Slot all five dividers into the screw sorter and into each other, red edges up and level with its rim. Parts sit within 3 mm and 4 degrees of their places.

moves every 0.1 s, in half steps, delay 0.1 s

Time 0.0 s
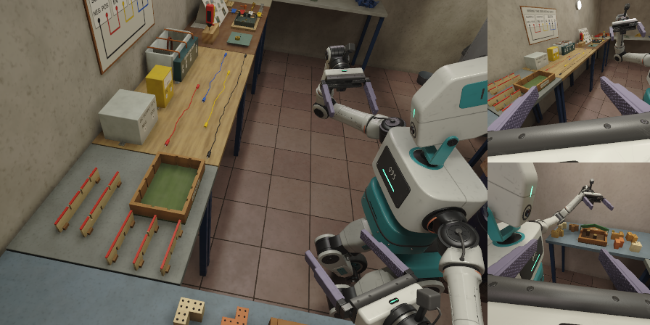C544 R600637457510527404401511493128e607689545 L563644343465522591592491537128e638682295

hold
R500496500 L500496500
R500488500e500488500 L500488500e500488500
R500476500e502476501 L500476500e503474499
R502464501e502464501 L500464500e503462499
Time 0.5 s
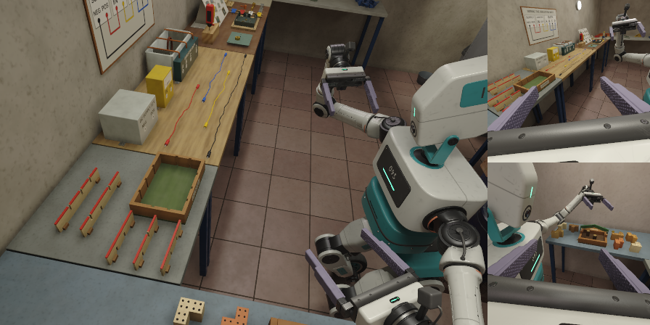C544 R600635457510527404401511493128e607688545 L563642343465522591592491537128e638681295

R500456500e498456499 L500454500e497458501
R500450500e495450497 L500450500e492456503
R500450500e496452498 L500452500e493458501
R500460500e500460500 L500460500e497460501
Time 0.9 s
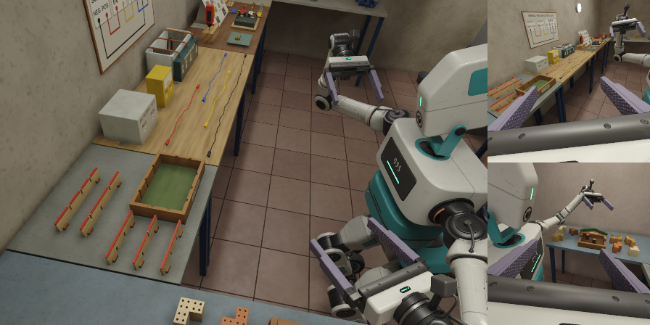C544 R600625457510527404401511493128e607678545 L563632343465522591592491537128e637672295

R500462500e502462501 L500462500e503460499
R500458500e500458500 L500456500e500456500
R500460500e500460500 L500458500e500458500
R500460500e500460500 L500462500e500460500
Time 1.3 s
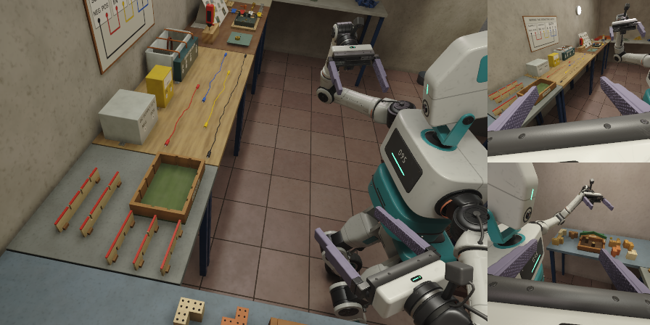C544 R600616457510527404401511493128e606669545 L563623343465522591592491537128e637663295

R500460500e502460501 L500462500e503460499
R500458500e500458500 L500456500e500456500
R500460500e500460500 L500458500e500458500
R500460500e500460500 L500460500e500460500
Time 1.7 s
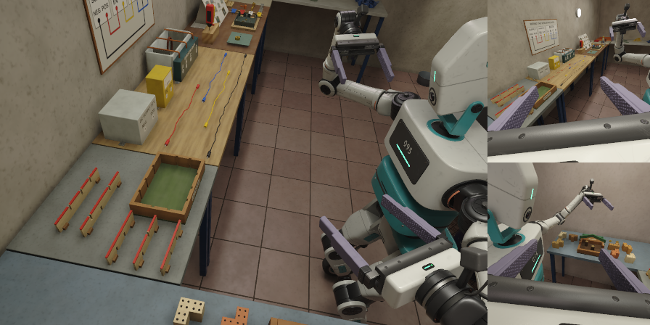C544 R600607457510527404401511493128e606660545 L563614343465522591592491537128e637654295

R500460500e500460500 L500460500e500460500
R500460500e500460500 L500460500e500460500
R500464500e502462501 L500464500e503462499
R500472500e505470503 L500472500e508464497
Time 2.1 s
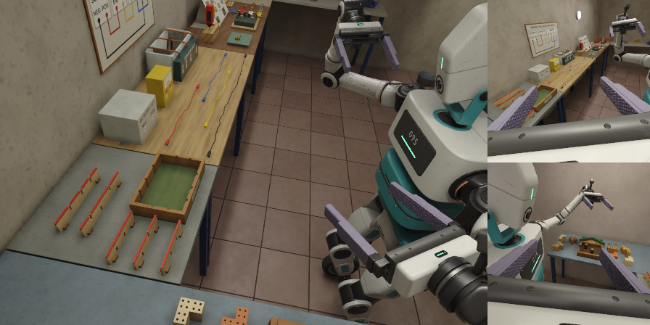C544 R600598457510527404401511493128e606651545 L563605343465522591592491537128e637645295

R500482500e505482503 L500484500e508476497
Le505490498
hold
hold
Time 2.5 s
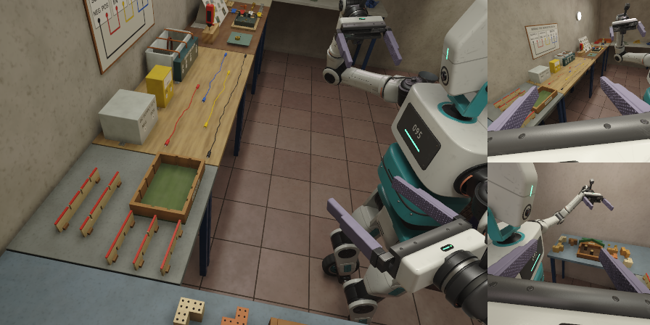C544 R600595457510527404401511493128e607647545 L563602343465522591592491537128e638640295

L500498500
L500498500
B502500499
B510500494
B523500487
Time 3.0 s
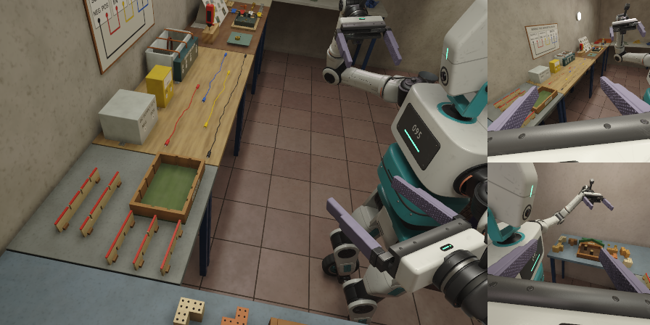C544 R600595457509527404401511493128e607647545 L562602343466522591593491537128e638640295

B537499480
B549499475
L495502502 B556499470
B560498468
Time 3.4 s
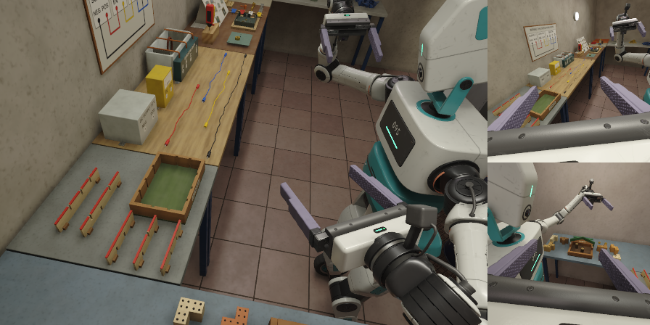C544 R585595462503527404401511500128e599647549 L539602350471522593595491531128e616640297

L499500502 B560498467
B557498469
B551499472
B542499477
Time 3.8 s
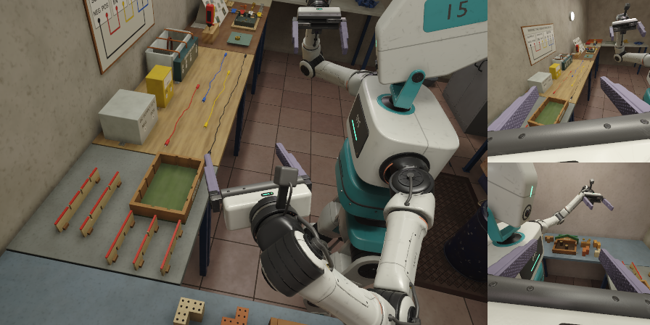C544 R562595471494527404401511510128e585647556 L506602365481522596597491521128e577640304

B530499483
L505498498 B516500491
L506496496 B507500500
B508500512
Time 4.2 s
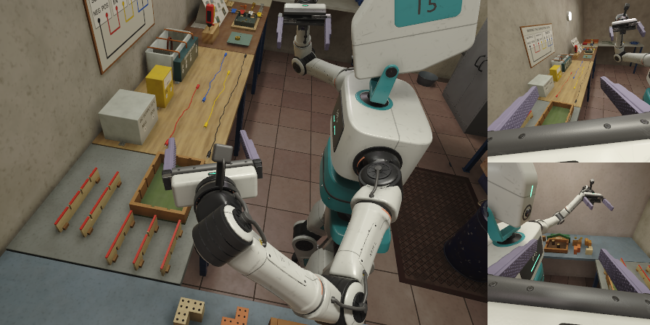C544 R552595476490527404402511514128e578647560 L492602372485522596598491517128e556640309

R501500498 B517500526
B529501540
R492502498 L494504499 B538502552
L497502496 B545503562
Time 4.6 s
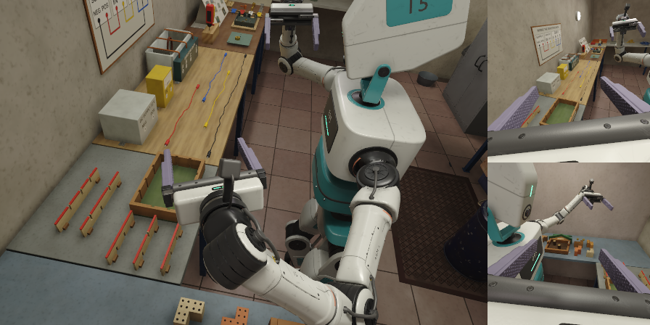C544 R541595471498527404401511505128e562647558 L490602362476522595596491526128e558640306

B550503568
B553503572
B553503572
B550503570
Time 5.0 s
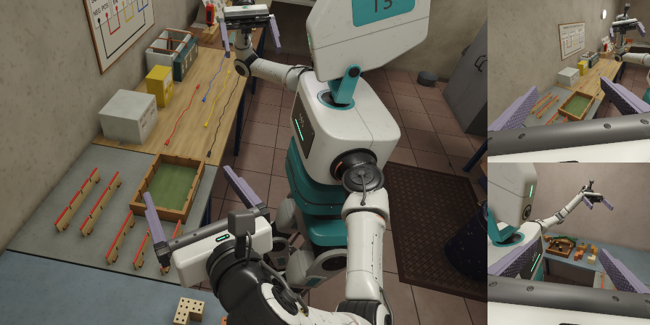C544 R512595456519527406402511484128e517647546 L486602338457522587588491546128e564640298

L503500499 B546503565
B540503557
B533502546
B524501533
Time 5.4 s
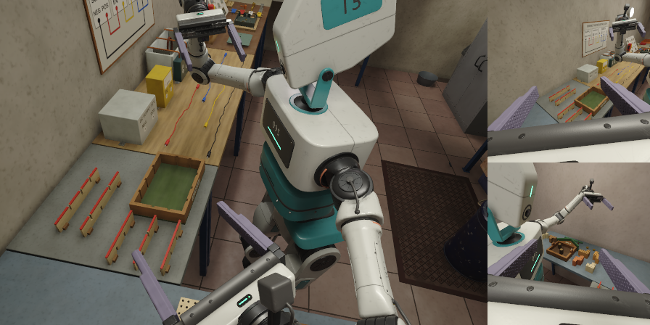C544 R490595436536527411407511465128e476647525 L486602316441522578578491562128e572640292

B514500519
L501498503
R503498504 L500498504
hold
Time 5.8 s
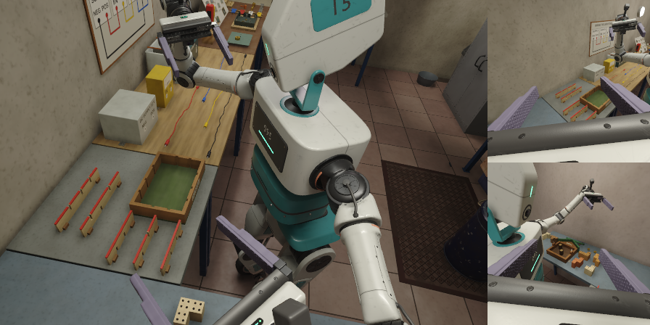C544 R485595431541527413409511461128e463647516 L487602310437522575575491565128e574640290

hold
hold
R494504499502502496460
R485510499502504492460
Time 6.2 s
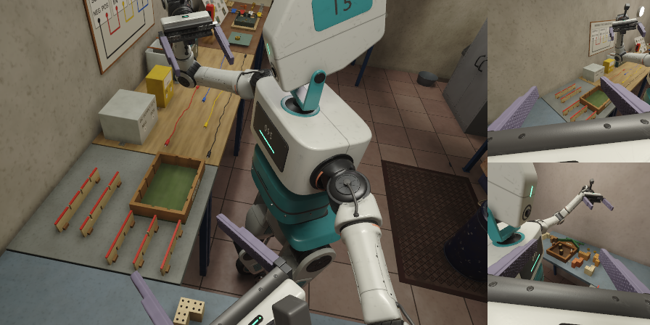C544 R485595431540527413408511461128e463647517 L487602311438522575575491565128e574640290

R463522497506512480460
R439536496510520467500
R420550495515526454460
R407560493517532446460
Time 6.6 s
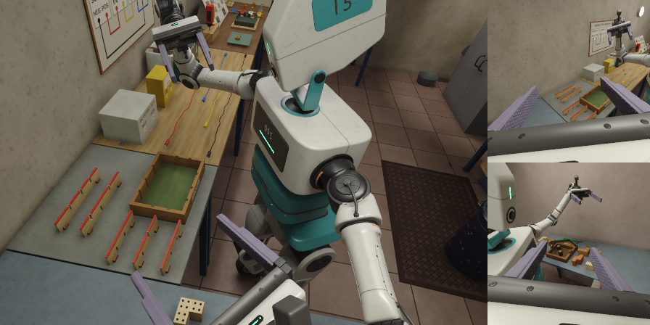C544 R475601431536525410409531473088e466650521 L487602311438522575575491565128e574640290

R405564492517534444460
R409566494519532445460
R412566493520532443471
R413566494522534444500
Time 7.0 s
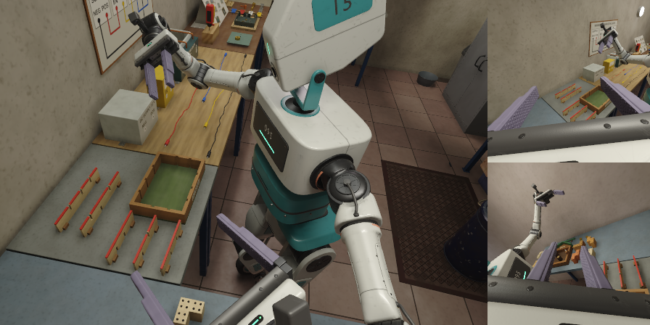C544 R455615429524525406428569500048e473654528 L487602311437522575575491565128e574640290

R417568496521534446500
R419568497521534446500
R421570496521536446500
R423570497523536447500
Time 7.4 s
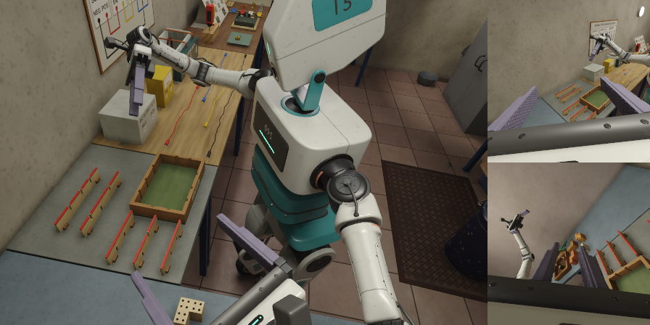C544 R437630428513532406466590527034e474653530 L487602311437522575575491565128e574640290

R427570499523538447500
R431572499523538447500
R434574498524538449500
R434574498525540450500
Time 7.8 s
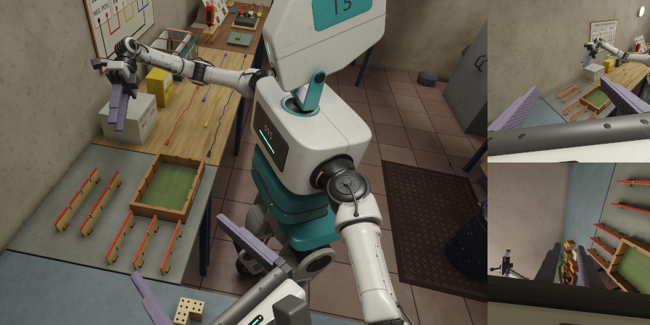C544 R421646427503545411514588545034e472651528 L487602311437522575575491565128e574640290

R436574501525542452500
R441576501526544453500
R443578502528544454500
R443576502527546455500
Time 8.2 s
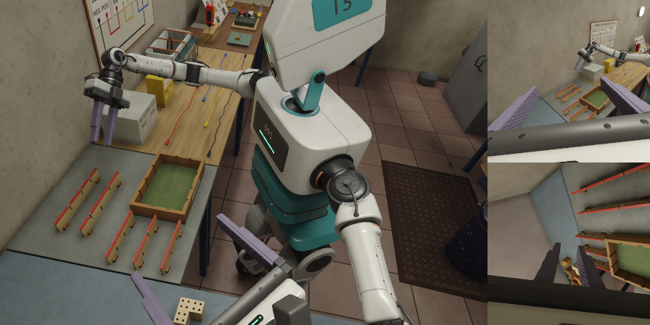C544 R407663427497562422558565549034e467650522 L487602311437522575575491565128e574640290

R446578504528548458500
R451578504531548462500
R453580505532548464500
R454580506532550467500
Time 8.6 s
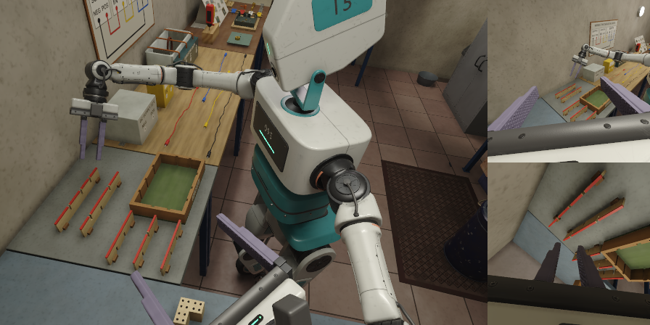C544 R396680428494579439589532533034e460647511 L487602311437522575575491565128e574640290

R458582508533552470500
R461578507534552473500
R466570505530548477500
R473558504526540484500
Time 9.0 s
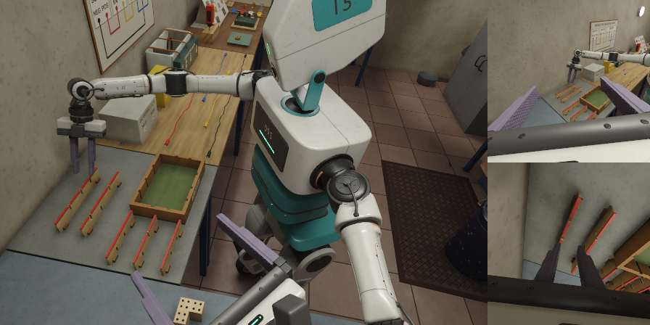C544 R387697429496593463600505501034e455645495 L487602311437522575575491565128e574640290

R484538505518526491500
R492518503510514498500
hold
R500502500500500500500
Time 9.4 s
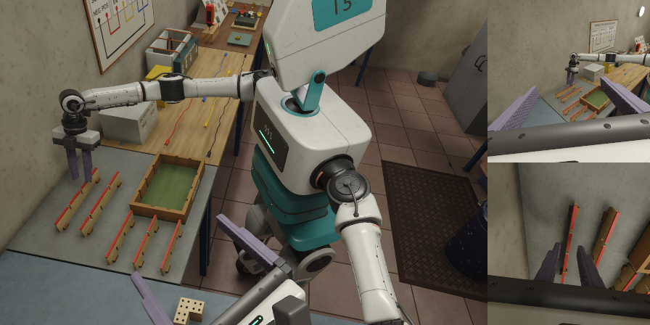C544 R384704430496597474599500484034e453643482 L487602311437522575575491565128e574640290

R500502500
hold
hold
R500502496
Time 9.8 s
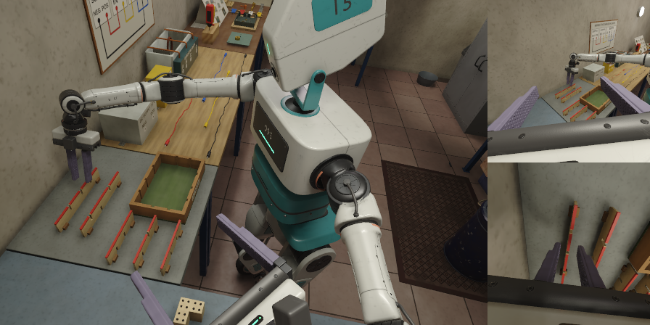C544 R384705430496597474599500484034e453643482 L487602311438522575575491565128e574640290

R499510493500500500488
R498522490
R499532488
R500538487
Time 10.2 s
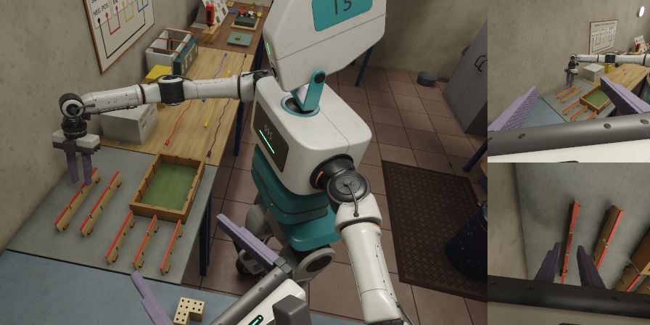C544 R384708428496597474599500484025e453644480 L487602311438522575575491565128e574640290

R499538488
R496526494
R499512497
R500504500
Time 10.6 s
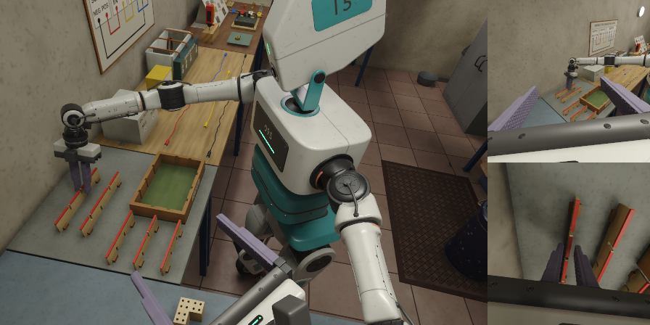C544 R383715426496597474599500484022e454646476 L487602311438522575575491565128e574640290

hold
hold
R498500499500500500478
hold
R501500498
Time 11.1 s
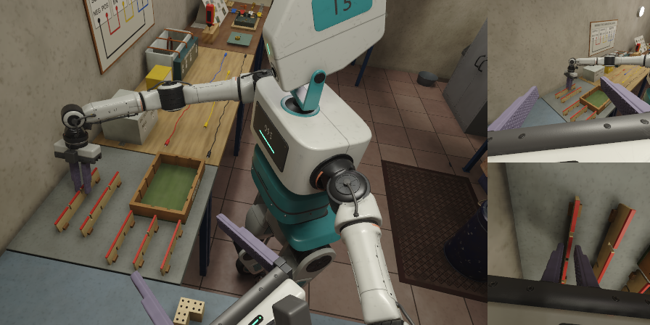C544 R383715426496597474599500484022e454647476 L487602311438522575575491565128e574640290

hold
R500502500
hold
hold
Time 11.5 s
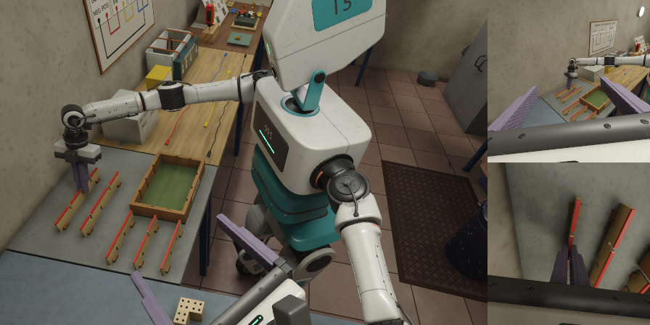C544 R383715426496597474599500484005e454647476 L487602311438522575575491565128e574640290

hold
R500496500
R500486500
R500464500
R500446500
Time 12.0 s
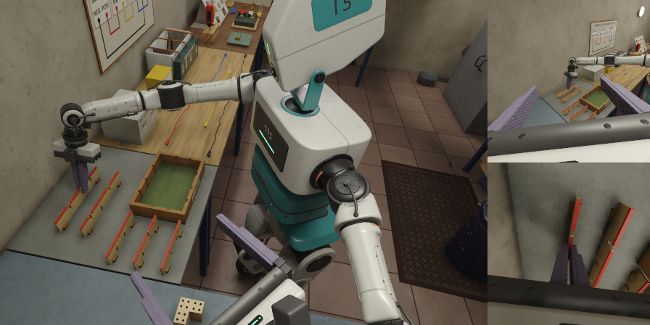C544 R383713426496597474599500484005e454646476 L487602311438522575575491565128e574640290

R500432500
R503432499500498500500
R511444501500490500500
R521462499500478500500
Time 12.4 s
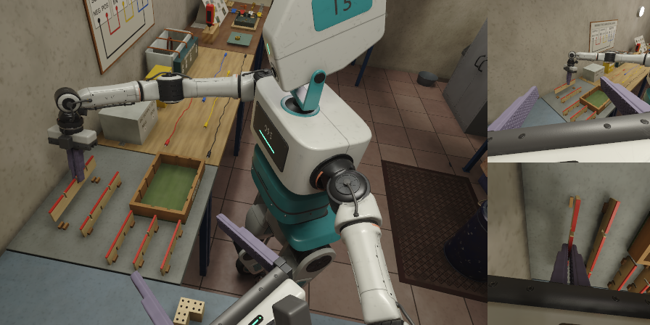C544 R384699426496597474599500486005e453640478 L487602311438522575575491565128e574640290

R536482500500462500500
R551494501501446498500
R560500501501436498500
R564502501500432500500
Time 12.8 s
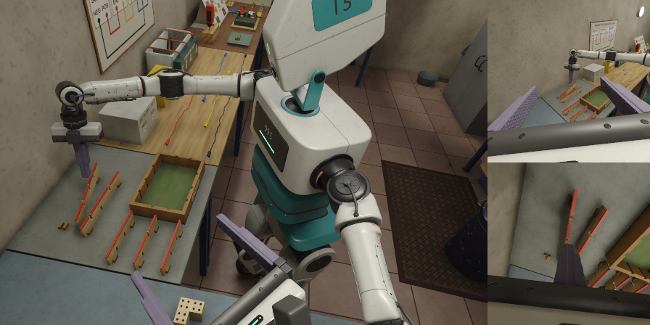C544 R392695426504597475598500518000e453639482 L487602311438522575575491565128e574640290

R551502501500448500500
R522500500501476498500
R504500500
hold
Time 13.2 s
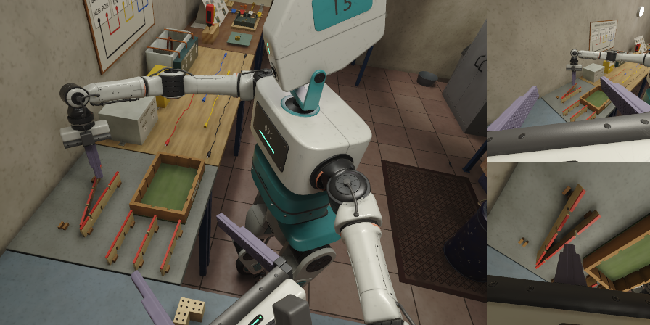C544 R401695427512597478588500547000e453641486 L487602311438522575575491565128e574640290

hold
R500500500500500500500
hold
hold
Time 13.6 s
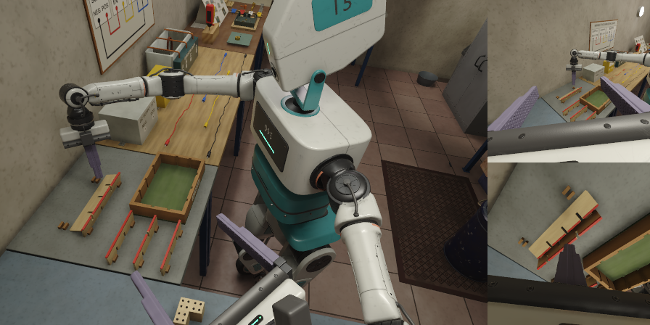C544 R401695427512597478588500547000e453641485 L487602311438522575575491565128e574640290

R500500509502504501540
R500500522504510500540
R499506551511526501540
R498512575516540504540
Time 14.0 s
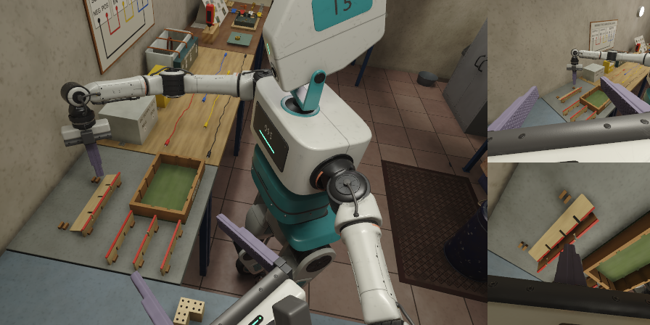C544 R401695430510597480591499542008e453641487 L487602311438522575575491565128e574640290

R497522586521550504540
R498532580521554502521
R499544564521552502500
R498552548519546503500
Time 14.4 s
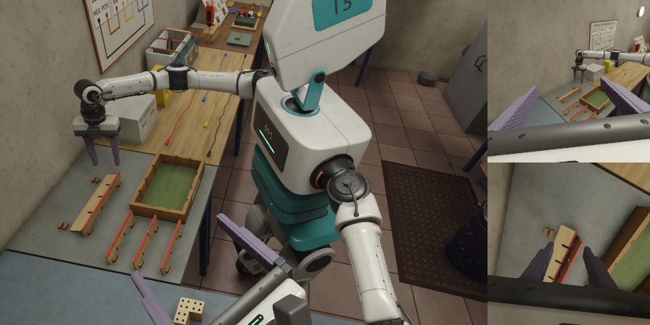C544 R400701448502600492600498505061e456643500 L487602311438522575575491565128e574640290

R498558530513530502500
R499558515506514501500
R499542506
R500522500
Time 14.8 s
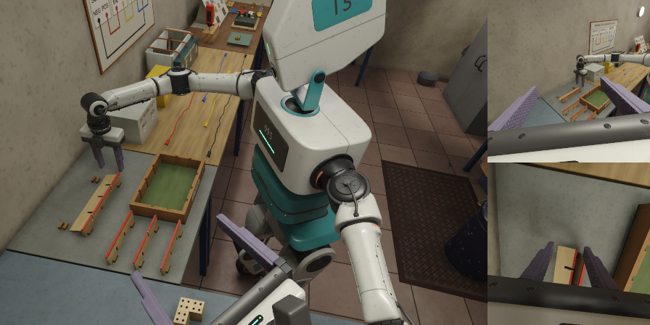C544 R400713453500600500599500485061e457647502 L487602311438522575575491565128e574640290

R501508498500500500500
hold
R500500500
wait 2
R499504497
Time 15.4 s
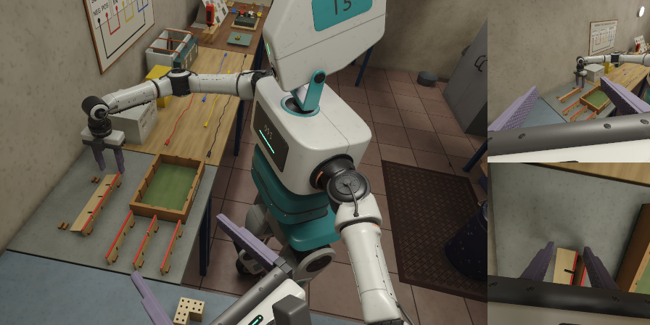C544 R400715453500600500599500485061e457648502 L487602311438522575575491565128e574640290

R498508495
R498508495
R498508495
R497508492
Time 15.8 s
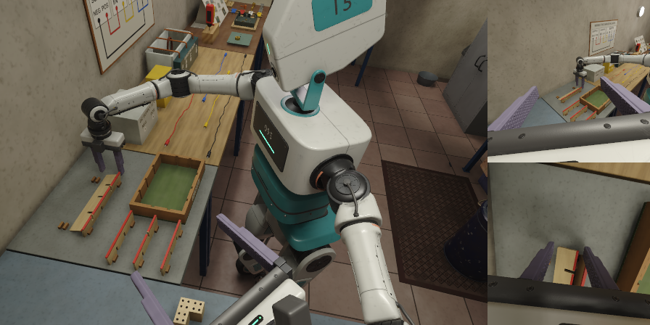C544 R399716452500600500599500485061e457649500 L487602311438522575575491565128e574640290

R498506490
R498506490
R498506490
R498506490
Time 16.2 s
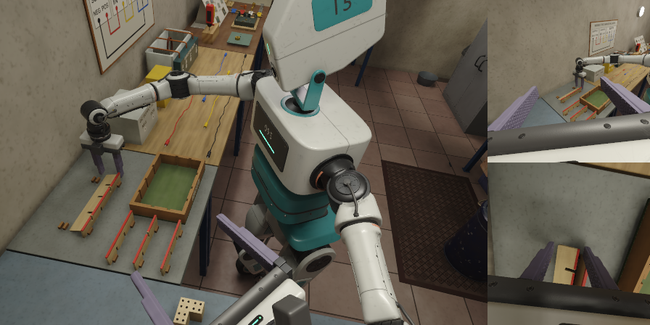C544 R399718451500600500599500485061e457649499 L487602311438522575575491565128e574640290

R498506490
R500508496
R500510500
R499512502
